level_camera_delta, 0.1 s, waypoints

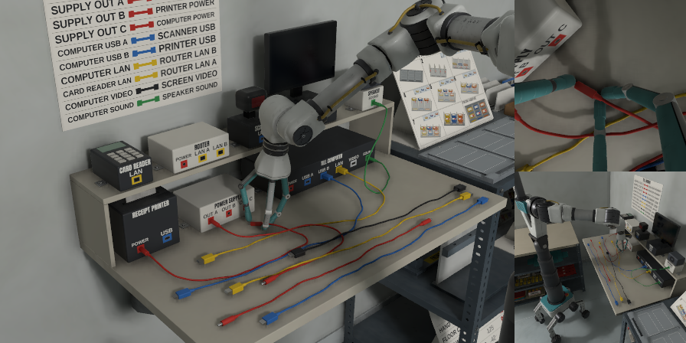R 11 758 1320, -12 99 7, 87 14 -48, 26, tips 0 -42 198, 7 4 199, -8 4 199. Base. Camera 1621, 0 42 91, 100 1 0

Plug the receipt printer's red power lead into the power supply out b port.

R501496499514500527499t500501501i500500500m500501500 B500500500
